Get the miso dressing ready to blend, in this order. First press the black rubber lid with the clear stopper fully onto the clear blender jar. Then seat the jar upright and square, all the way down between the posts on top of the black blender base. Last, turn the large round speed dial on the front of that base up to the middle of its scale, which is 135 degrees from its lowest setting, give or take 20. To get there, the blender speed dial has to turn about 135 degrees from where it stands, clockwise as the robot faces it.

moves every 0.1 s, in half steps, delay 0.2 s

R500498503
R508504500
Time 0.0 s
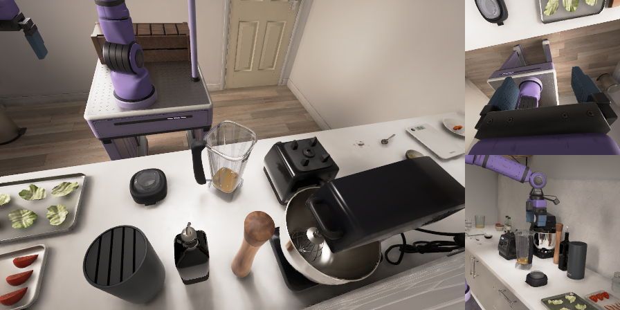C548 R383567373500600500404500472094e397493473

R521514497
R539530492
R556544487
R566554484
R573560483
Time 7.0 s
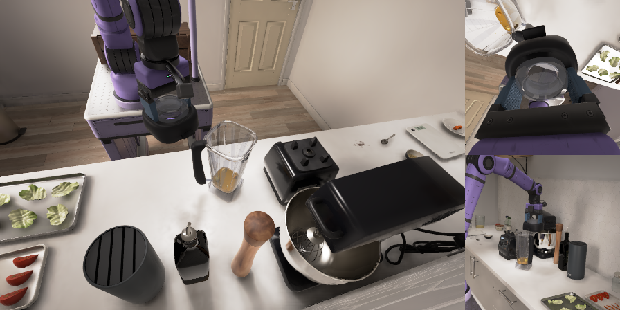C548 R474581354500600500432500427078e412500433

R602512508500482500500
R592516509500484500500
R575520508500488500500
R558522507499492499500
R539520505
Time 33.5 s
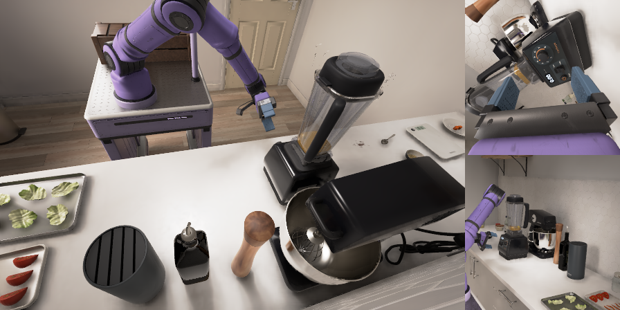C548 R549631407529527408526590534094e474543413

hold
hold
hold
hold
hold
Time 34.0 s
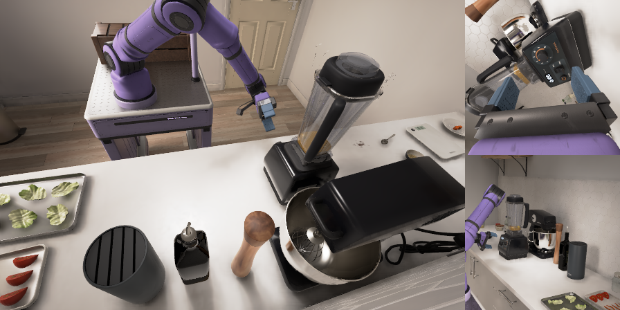C548 R549631407529527408526590534094e474544413

hold
hold
hold
hold
hold
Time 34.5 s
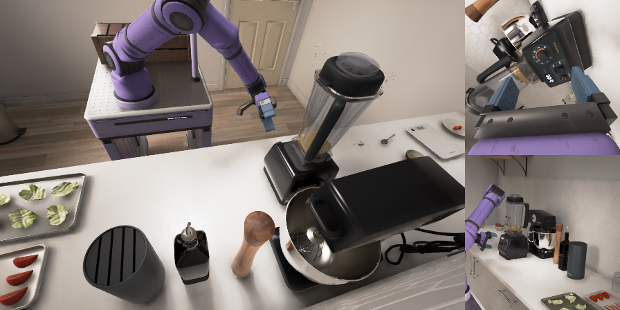C548 R549631407529527408526590534094e474544413

hold
hold
hold
hold
hold
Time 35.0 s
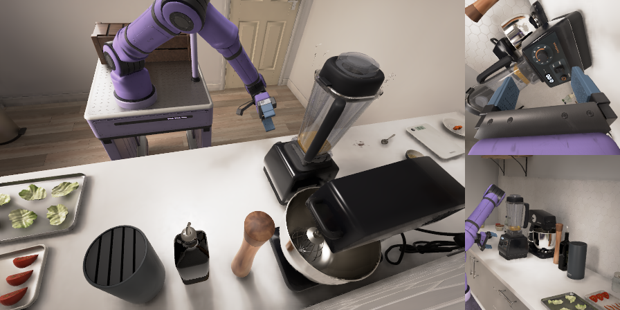C548 R549631407529527408526590534094e474544413

done
